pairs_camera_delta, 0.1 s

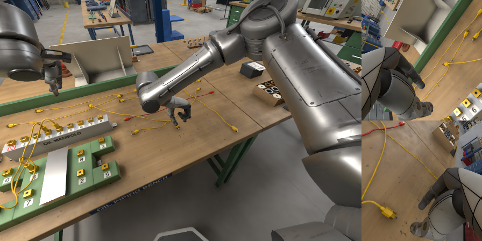R -1 3 637, 8 79 60, 88 -35 33, 15, tips 15 28 135, 16 73 136, 6 47 80, -11 44 71. L -435 -112 501, -29 74 61, 33 68 -66, 16, tips 15 -28 134, 16 -73 135, 7 -47 80, -11 -43 71. Base. Head -9 46. Camera 537, 0 -69 -72

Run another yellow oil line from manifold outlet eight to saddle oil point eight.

R: position x=+0 y=+5 z=+6 rotation rx=+0.1 ry=-0.2 rz=+0.1 thumb thumb_x=+0 thumb_y=+0 thumb_z=+0 index index_x=+0 index_y=+0 index_z=+0 middle middle_x=+0 middle_y=+0 middle_z=+0 ring ring_x=+0 ring_y=+0 ring_z=+0 | L: position x=+0 y=+0 z=-1 grip=-1 thumb thumb_x=+0 thumb_y=+0 thumb_z=+0 index index_x=+0 index_y=+0 index_z=+0 middle middle_x=+0 middle_y=+0 middle_z=+0 ring ring_x=+0 ring_y=+0 ring_z=-1 | base forward=+0 left=+0 turn_left=+0.0
